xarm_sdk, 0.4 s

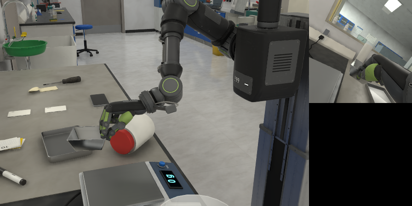R 566 70 147, 51 14 -85, 85 -21 48, 0, tips 15 45 112, 23 59 112, 7 57 115, -12 47 56, -26 45 51. Camera 673 854 533, -27 -89 -35, -96 30 -1
arm.set_servo_cartesian([565.6, 69.7, 146.9, 150.7, -13.1, 83.1])
arm.set_gripper_position(0)
arm.move_thumb(14.6, 45.3, 112.0)
arm.move_index(23.3, 58.8, 111.8)
arm.move_middle(6.7, 56.8, 115.1)
arm.move_ring(-12.0, 46.7, 55.6)
arm.move_little(-25.7, 45.2, 50.8)

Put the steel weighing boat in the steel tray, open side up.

arm.set_servo_cartesian([604.5, -19.2, 143.5, 152.2, -13.0, 58.1])
arm.move_thumb(25.9, 86.5, 84.9)
arm.move_index(22.5, 40.4, 104.2)
arm.move_middle(3.7, 32.0, 99.2)
arm.move_ring(-12.0, 47.0, 55.2)
arm.move_little(-25.6, 45.5, 50.9)
